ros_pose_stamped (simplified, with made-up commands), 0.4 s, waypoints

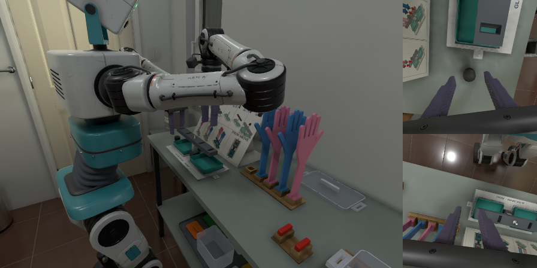R 321 -241 261, -1 0 -100, 7 100 0, 38. L 455 165 60, -1 -2 -100, -99 -10 1, 62. Base. Camera -139 -736 497, 60 70 -39, 76 -65 2
right_pose: {position: {x: 0.3214, y: -0.2412, z: 0.2606}, orientation: {x: -0.036, y: -0.999, z: 0.001, w: 0.005}}
right_gripper: {position: 0.0381}
left_pose: {position: {x: 0.4549, y: 0.1650, z: 0.0598}, orientation: {x: 0.742, y: -0.671, z: 0.002, w: 0.009}}
left_gripper: {position: 0.0623}
base: {forward: 0.0000, left: 0.0000, turn_left: 0.000}

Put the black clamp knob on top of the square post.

right_pose: {position: {x: 0.3213, y: -0.2414, z: 0.2605}, orientation: {x: -0.036, y: -0.999, z: 0.001, w: 0.005}}
left_pose: {position: {x: 0.4561, y: 0.1672, z: 0.0175}, orientation: {x: 0.749, y: -0.663, z: -0.001, w: -0.002}}
